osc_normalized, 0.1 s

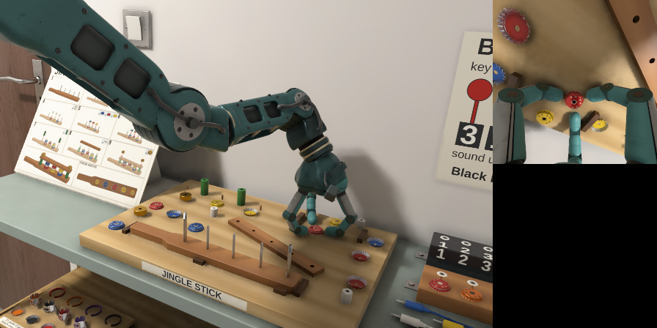R 586 -217 24, 0 0 -100, -4 100 0, 41, tips 0 -29 136, 25 14 136, -25 14 136. Base. Camera -133 -460 414, 82 46 -33, 50 -86 5

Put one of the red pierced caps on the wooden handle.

[0.000, 0.000, 0.000, 0.000, 0.000, 0.000, 0.54, 0.000, 0.016, 0.000, -0.013, -0.006, -0.001, 0.016, -0.006, 0.000, 0.000, 0.000, 0.000]
